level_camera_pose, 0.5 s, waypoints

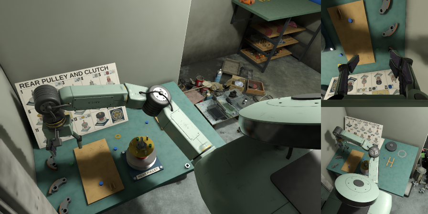R -304 700 459, 0 100 0, -96 0 -29, 80. Base. Camera 1699, 5 71 71, 100 -7 0
R424675365500600500404500471080 B500500500

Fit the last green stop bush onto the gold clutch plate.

R423682365500600500403500475026
